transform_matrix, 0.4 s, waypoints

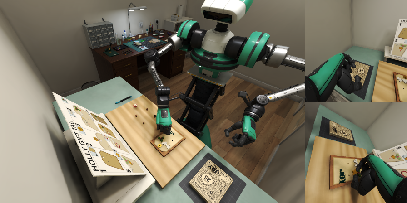R 565 36 922, 5 3 -100, 70 71 6, 3, tips 18 33 106, 18 57 108, 7 44 68, -10 42 60, -22 40 55. L 490 304 1020, 50 -42 -76, -79 -57 -20, 14, tips 17 -26 106, 17 -68 108, 7 -43 74, -10 -40 66, -21 -39 60. Base. Camera 953 272 1543, -56 -48 -67, -65 76 0
right matrix: -0.713 0.699 0.049 0.565 0.701 0.713 0.032 0.036 -0.012 0.057 -0.998 0.922; gripper: 0.003; thumb: 0.018 0.033 0.106; index: 0.018 0.057 0.108; middle: 0.007 0.044 0.068; ring: -0.010 0.042 0.060; little: -0.022 0.040 0.055
left matrix: 0.348 -0.792 0.501 0.490 -0.702 -0.575 -0.421 0.304 0.621 -0.205 -0.756 1.020; gripper: 0.014; thumb: 0.017 -0.026 0.106; index: 0.017 -0.068 0.108; middle: 0.007 -0.043 0.074; ring: -0.010 -0.040 0.066; little: -0.021 -0.039 0.060
base: 0.000 0.000 0.000

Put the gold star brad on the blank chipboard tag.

right matrix: -0.687 0.725 0.050 0.567 0.727 0.686 0.030 0.037 -0.012 0.057 -0.998 0.898; gripper: 0.000; thumb: 0.018 0.034 0.105; index: 0.019 0.055 0.106; ring: -0.010 0.041 0.060; little: -0.021 0.040 0.054
left thumb: 0.017 -0.026 0.107; little: -0.021 -0.038 0.060
